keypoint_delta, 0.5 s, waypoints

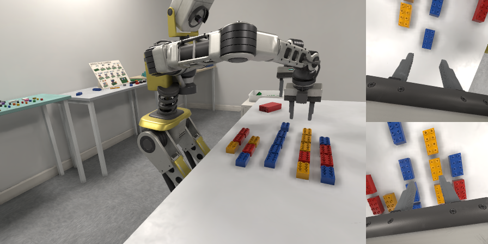R 412 262 778, 14 96 24, 87 0 -50, 48. L 456 227 976, -12 97 -23, -88 0 48, 54. Base. Camera 373, -2 31 95, 100 7 0

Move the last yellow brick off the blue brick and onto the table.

R418442427493503490493503491 L508443514506503509506503509 B500500500
